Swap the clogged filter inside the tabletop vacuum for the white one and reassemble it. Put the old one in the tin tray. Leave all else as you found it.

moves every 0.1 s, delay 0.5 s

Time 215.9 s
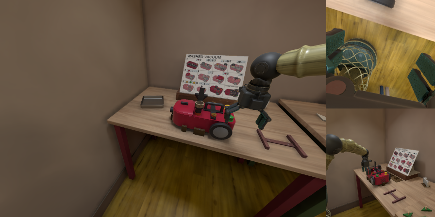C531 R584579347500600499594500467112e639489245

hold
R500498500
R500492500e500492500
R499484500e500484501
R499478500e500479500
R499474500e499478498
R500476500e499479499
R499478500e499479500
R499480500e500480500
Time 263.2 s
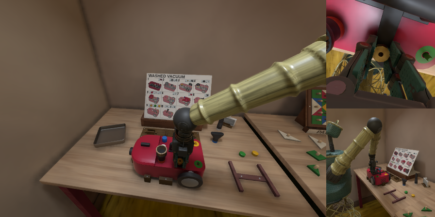C531 R519619330499600500600501507024e610492291

R498500501501446499500e513524510
R498500500501447499500e511523510
R498500500501447499500
R498500500501447500500e511521507
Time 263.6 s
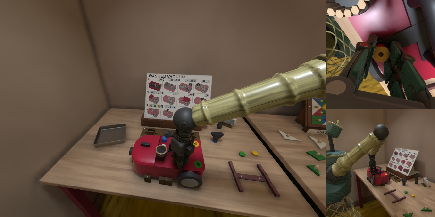C531 R519619330499600499571501570024e618502295

R499500500501447500500e512523507
R499500500501446500500e511523507
R499500500501447500500
R499500499501448501500e509520504
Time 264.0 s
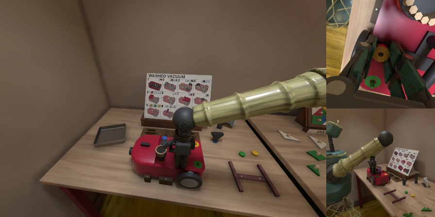C531 R519619330500600499497501600024e625514299

R499500499500449501500e510522505
R499500499500449501500e508521505
R499500499500449500500e508521505
R499500499500454500500
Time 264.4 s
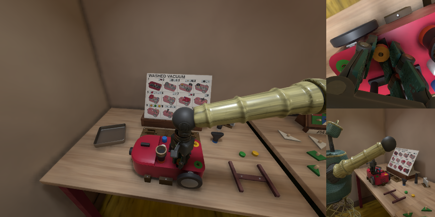C531 R519619331501600500426501567024e629523302

R500500499500461500500e506513502
R500500499500475500500
R500500500500490500500
hold
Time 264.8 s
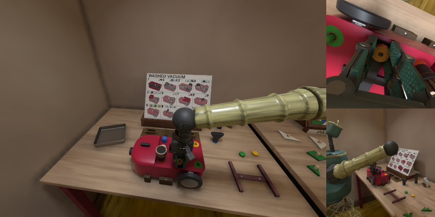C531 R519619331500600500400500495024e632531305

hold
R500500500500501500514
R500500500500504500500
R499500499500517500500
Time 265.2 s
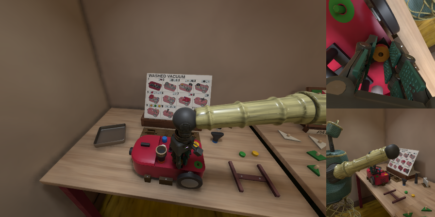C531 R519619331500600501414500449024e634537306

R499499499500531500500e498491498
R500499500500541501500
R500500500500548501500e496484495
R500500500500551500500e494482496
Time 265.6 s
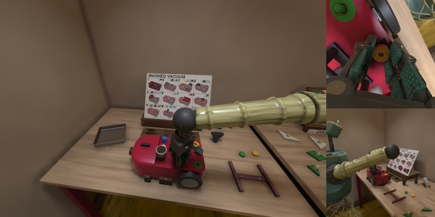C531 R519619331500600501413500451039e634537306

R499499500500550500500
R499499500500551500500e493481495
R500499499500551500500
R500500500500551500500e492480494
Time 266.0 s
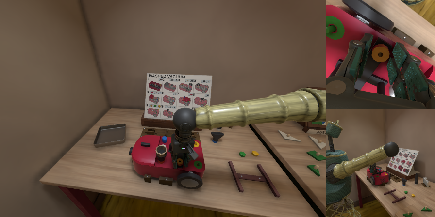C531 R519619330500600501400500508038e633531305

R499500500500552501500
R500500500500553501500e490478492
R501499500500553500500e489478492
R500499500500553500500e487477492
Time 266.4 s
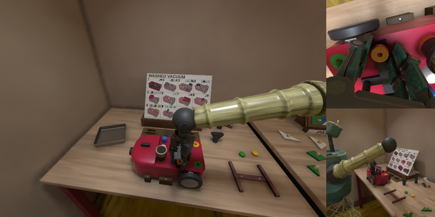C531 R519619330500600500427500569038e630525303

R499499500500553500500e485475492
R499499500500553500500e483474491
R500500499500553500500e482474490
R500500500500553500500e481474489
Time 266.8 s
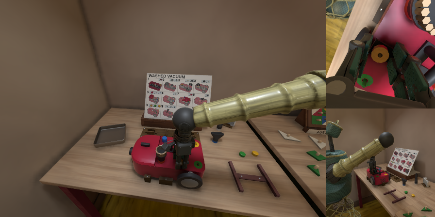C531 R519619330500600500498500600038e626516300

R500499500500553500500e479473488
R500499500500554500500
R500499500500553500500e473471486
R499500499501553500500e472473486
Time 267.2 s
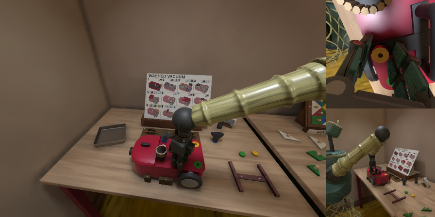C531 R519619330500600500578500562038e617502295

R500500500501553500500
R500499500500553501500e465472483
R499499500500552501500e464474483
R500500500500552500500e460475483
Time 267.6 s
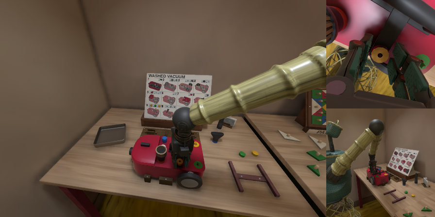C531 R519619330500600499599500486038e606489290

R500500500500553500500
R499499499500548500500e460480484
R500499499500541500500
R501500500500527500500
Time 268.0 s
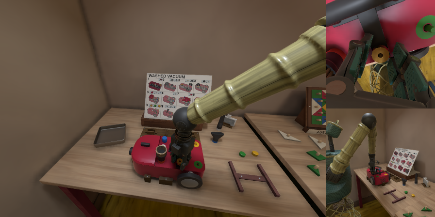C531 R519619330500600500566500425038e595480284

hold
R500500500500502500500
hold
R500500500500499500479
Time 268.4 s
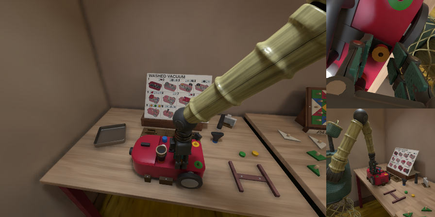C531 R519619330500600500496499400038e577470277

hold
R499500500
R499500500500488500500e512504504
R499500500500473500500e526510510
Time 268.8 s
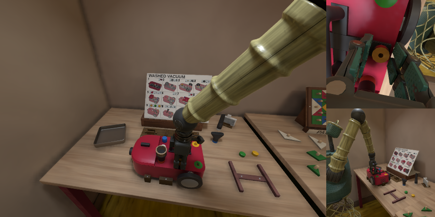C531 R519619330500600500479499402038e570467275

R499500500500460500500e536515514
R499500500500451500490
R499500500500448500500e546525518
R499500500500447500500
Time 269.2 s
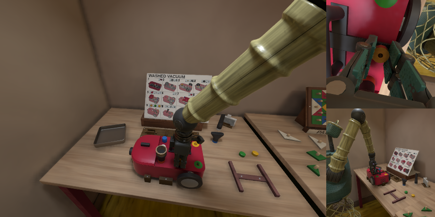C531 R519619330500600499486499401024e573468276

R499500500499446500500e543530519
R499500500499447500500
R499500500499447500500e537532518
R499500500499447499500
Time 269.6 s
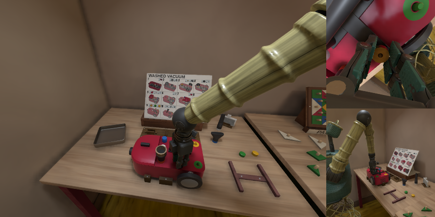C531 R519619330500600500552500415024e589476282

R500500500499446499500e529531516
R499500500499447499500e527532515
R499500500499447499500
R499500500500447499500e517526512
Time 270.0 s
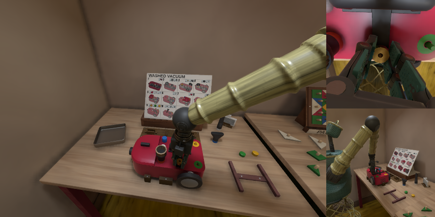C531 R519619330500600500595500470024e602485287

R499500499500446498500e516527513
R499500500500447498500
R499500500500447499500e512523509
R499500500501447499500e512524509
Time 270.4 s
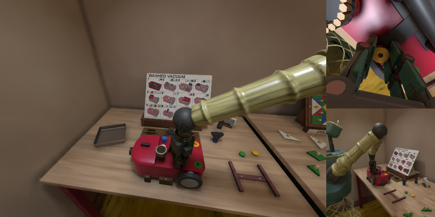C531 R519618330499600500582501557024e617502294

R499500500501447499500
R499500500501447499500e509520508
R499500500501447499500
R499500501501447500500e508521506
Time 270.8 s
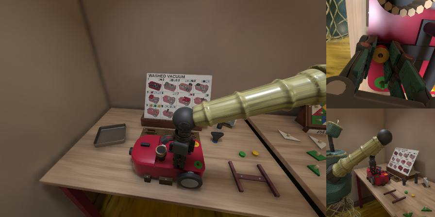C531 R519619330500600500524500597024e623511298

R499500501501447500500e508522506
R499500500501448500500e507519505
R499500500501449500500e506518505
R499500500501449500500e505519505
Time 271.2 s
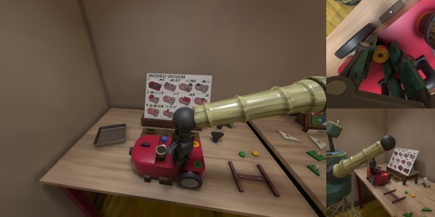C531 R519619330500600500438500579024e629523302

R498500500501453500500
R498500500501458500500e503514504
R498500500501470500514
R499500500501487500500
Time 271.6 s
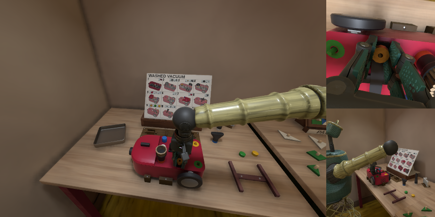C531 R519619330500600500402500521024e632530304

R499500500500506500500
R499500500500523500500e498494499
R499500500500537500500
R500500500500546500500e495484496
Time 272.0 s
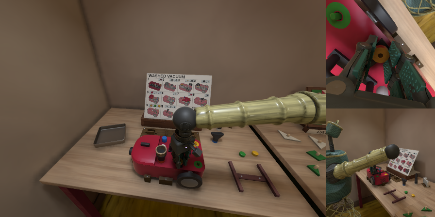C531 R519619330500600500410500456024e634537306

R500499500501550500500
R500500499500550500500e494482495
R499499499500551501500e494483495
R500499500500552500500e493481495
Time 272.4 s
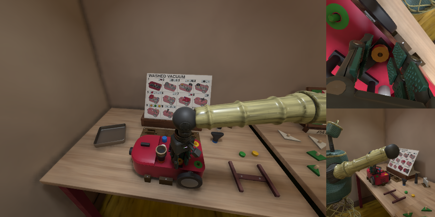C531 R519619331500600500402500480038e633535306

R500499500500552500500
R499500500500552500500e490479494
R499500500500553500500e490480494
R500500500500553500500e490479493
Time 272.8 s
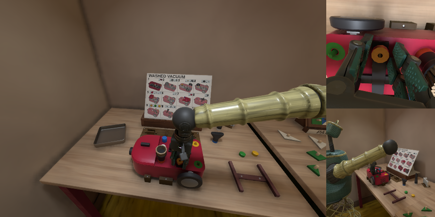C531 R519619331500600500411500545038e632529304

R500499500501553500500
R500499499501554500500e487475491
R500499499500553501500
R500500500500553501500e485476491
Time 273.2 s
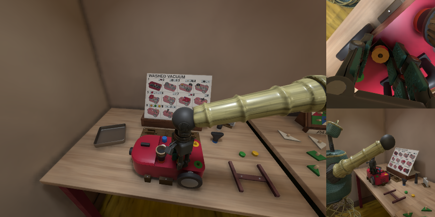C531 R519619330500600500480500598038e627518301

R500500500500553500500
R499499500500553500500e480474489
R499499500500553500500
R501500500500553500500e476473487
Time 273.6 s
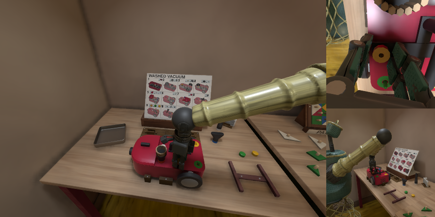C531 R519619330501600500549499587038e623510298

R500499500500553500500
R499499500500552501500e471472485
R499499500500553500500e469472485
R500500500500553500500
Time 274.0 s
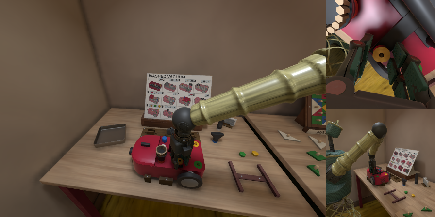C531 R519619330500600500597500525038e615498294

R500500500501552500500e462473482
R500499499501552500500
R500499499500550501500e460478483
R500499500500544501500e465483486
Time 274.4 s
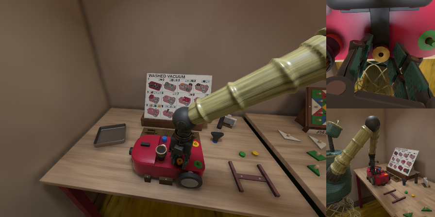C531 R519619330500600499579499438038e599483286

R500500501500533500500
R500500500500517500500
hold
hold
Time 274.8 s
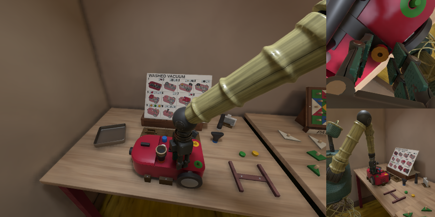C531 R519618330500600500520500402038e585474280

hold
R500500500500499499480
R500501501500497499500
R500501501500484500500e518508508
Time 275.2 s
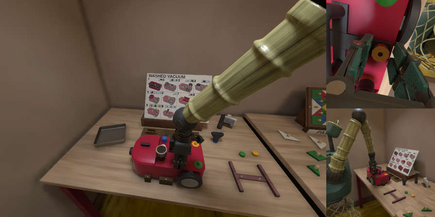C531 R519618330499600500480500402038e573468275

R500501501500469500500
R500501501499457500500e539519516
R499501500499450500500e546525519
R499501500499447500490
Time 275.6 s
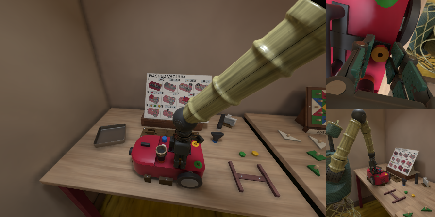C531 R519619330500600500481500402025e573468275

R499501500499446500500e543530520
R499501500499446500500
R499501500499446500500e537532520
R499501500499446499500e533533519
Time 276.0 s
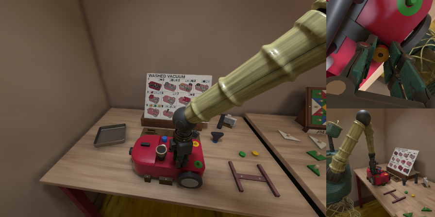C531 R519618330500600500541500409024e588475281

R499501500499446499500
R499501500499446499500e525531515
R499501500500446499500e523530515
R499501501500447499500e519528514
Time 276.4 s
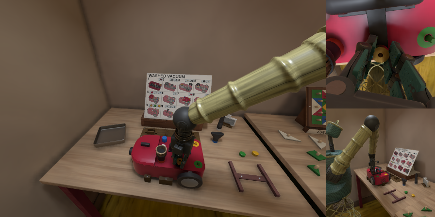C531 R519618331500600500594500467024e605488288

R499501501500447499500e515526512
R499501501500446499500e514526511
R499501500501446499500e513525510
R500501501501447499500e512523509
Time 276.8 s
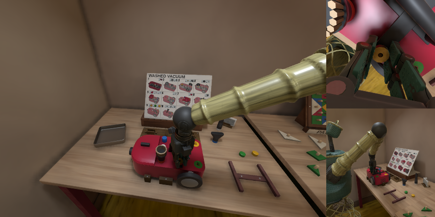C531 R519618331499600500593501537024e615498293

R500501501501446499500e510523509
R499501501501446499500e508522509
R499501501501447499500e508521508
R499501501501448499500
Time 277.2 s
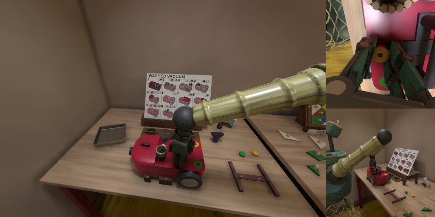C531 R519618331500600499537501593024e623510298

R499501501501448500500e507519506
R499501501501449500500e508521506
R499501501501449500500e507520506
R499501501501448500500e506519505
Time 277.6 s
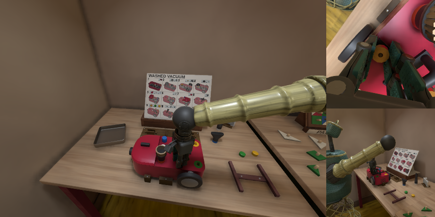C531 R519618331500600499458501591024e628521302

R499501501501449500500e506519505
R499501501501453500500
R499501501501459500514e504513503
R499501501501473500500
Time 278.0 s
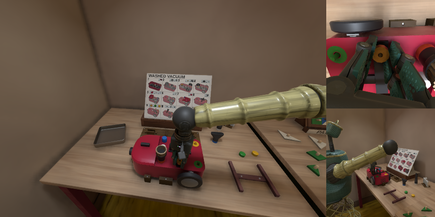C531 R519618331500600499406500535024e632529304

hold
R499499500501509500500
R499499500500527501500e499494498
R499500500500539501500
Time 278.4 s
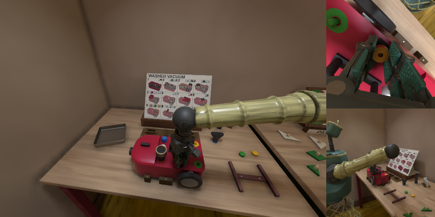C531 R519618331500600500410500457024e635538306

R500501500500546500500e496485496
R500499500500550500500
R500499499500551500500e495482495
R500499500500551500500
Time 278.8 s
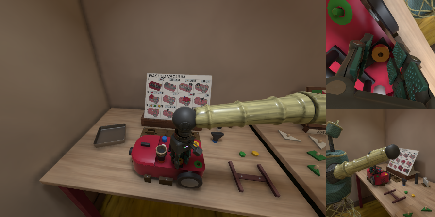C531 R519618331500600500408500460038e634538306

R500500500500551500500e493482495
R499499500500551500500
R499500499500552500500e492480494
R500500500501553500500e492480494
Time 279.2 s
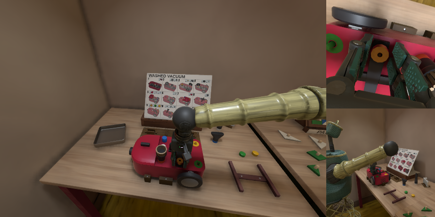C531 R519618331500600500404500529038e633531305

R500500500500553500500
R500499500500553501500e489477492
R499499500500553500500
R500500500500553500500e486476491
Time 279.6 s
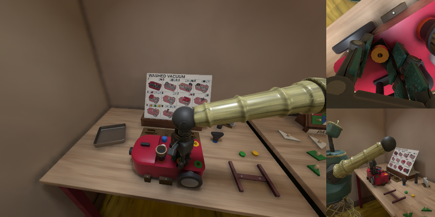C531 R519618331500600500462500592038e628521302

R500500500500553500500e486477490
R500499499500554500500e484475490
R500499500500553500500
R499500500501553500500e479472488
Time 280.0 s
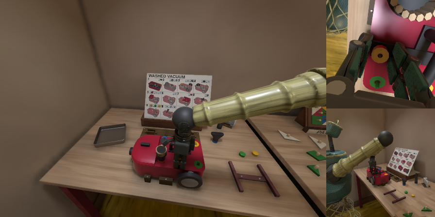C531 R519619331500600500541500591038e623511299

R499500500501553500500
R500499500500553501500e475472486
R500499500500553501500e473472486
R500499500500553500500e469472485
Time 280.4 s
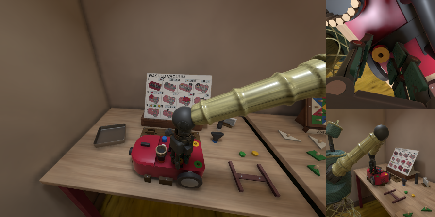C531 R519618331500600499591500542038e618503295

R500500500500553500500
R500500499500553500500e462473482
R500499499500553500500
R500499500500550500500e461477483
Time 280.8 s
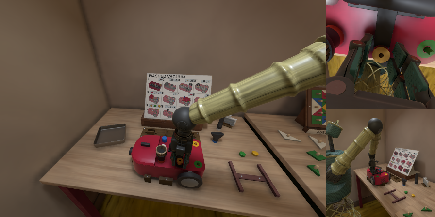C531 R519619331500600500589500454038e604487288

R500499501501544500500
R500500500501531500500e474488490
R500500500500515500500
hold
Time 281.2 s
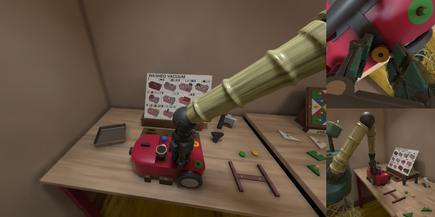C531 R519618330500600499537500407038e592477283

hold
hold
hold
R499500499500500500480
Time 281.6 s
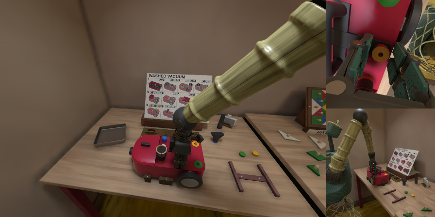C531 R519618331500600500482500402038e577469277

R499500499500497500500
R499500500500484500500
R500499500500469500500
R500499500500457500500e539519515
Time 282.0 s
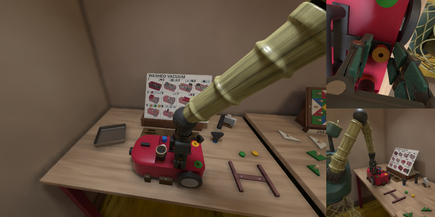C531 R519618331500600500481500402038e576469277

R500499500500450500500
R500499500500447500490e544528518
R499500500500447500500
R499500500499447500500e537530517
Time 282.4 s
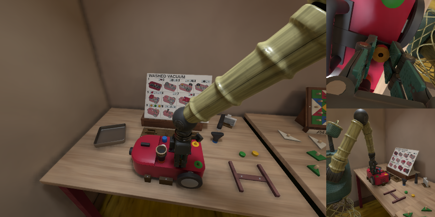C531 R519618330500600500497500400024e578470277

R499500500499447500500e534531517
R499500501500447499500e531531516
R499500500500447499500
R499500500500447499500e523529514
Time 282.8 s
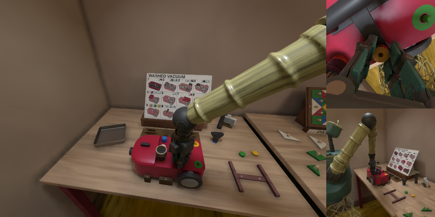C531 R519618330500600500567500426024e595480284

R499500500500447499500
R499500500500447499500e517526513
R499499500500447499500e516526512
R498499500500447499500e513524511
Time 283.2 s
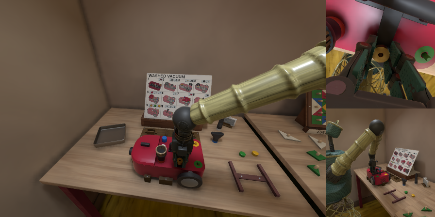C531 R519618330500600500600500498024e610493291

R498499500501447499500e511523509
R498499500501447499500e510523509
R498499500501447499500
R498499500501447499500e508520507
